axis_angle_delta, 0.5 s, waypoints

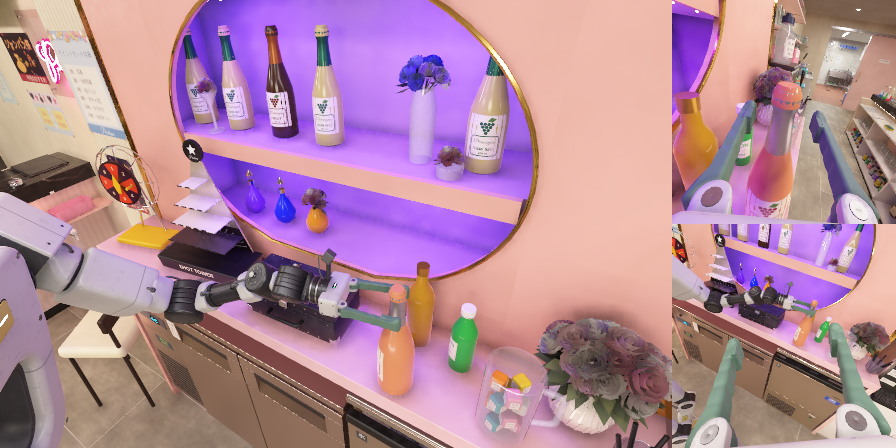R 422 -331 413, 40 89 -21, 87 -31 38, 124. L 790 62 260, 85 -52 -2, -52 -85 0, 80. Camera 583 -468 843, 14 83 -55, 98 -21 -7

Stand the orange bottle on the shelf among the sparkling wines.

right position: 0.0 0.0 0.0
left position: -0.1 0.0 0.1; rotation: 0.17 -0.27 0.95 0.1; gripper: 3.9
